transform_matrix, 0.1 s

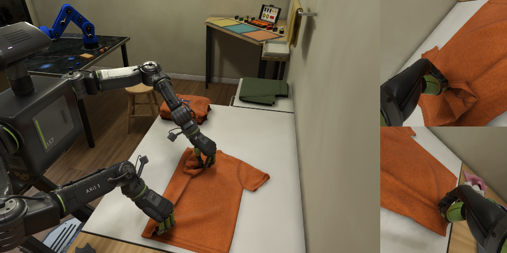R 532 -143 35, 0 -1 -100, 100 -5 0, 0, tips 17 45 122, 22 58 125, 4 55 124, -13 51 121, -28 54 109. L 602 144 35, -1 0 -100, -97 24 0, 0, tips 13 -39 125, 17 -51 126, 4 -50 125, -13 -47 122, -28 -49 109. Base. Camera 771 -657 776, -22 80 -56, 97 26 -2
right matrix: 0.049 0.999 0.000 0.532 0.999 -0.049 -0.005 -0.143 -0.005 0.000 -1.000 0.035; gripper: 0.000; thumb: 0.017 0.045 0.122; index: 0.022 0.058 0.125; middle: 0.004 0.055 0.124; ring: -0.013 0.051 0.121; little: -0.028 0.054 0.109
left matrix: -0.236 -0.972 -0.005 0.602 -0.972 0.236 0.000 0.144 0.002 0.005 -1.000 0.035; gripper: 0.000; thumb: 0.013 -0.039 0.125; index: 0.017 -0.051 0.126; middle: 0.004 -0.050 0.125; ring: -0.013 -0.047 0.122; little: -0.028 -0.049 0.109
base: 0.000 0.000 0.000

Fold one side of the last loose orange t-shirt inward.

right matrix: 0.049 0.999 0.000 0.533 0.999 -0.049 -0.005 -0.143 -0.005 0.000 -1.000 0.033; thumb: 0.017 0.047 0.121; index: 0.020 0.053 0.123; middle: 0.004 0.056 0.124; ring: -0.013 0.056 0.122; little: -0.028 0.059 0.109
left matrix: -0.236 -0.972 -0.005 0.603 -0.972 0.236 0.000 0.144 0.002 0.005 -1.000 0.033; thumb: 0.016 -0.053 0.120; index: 0.020 -0.043 0.123; middle: 0.004 -0.049 0.124; ring: -0.013 -0.052 0.122; little: -0.028 -0.053 0.110
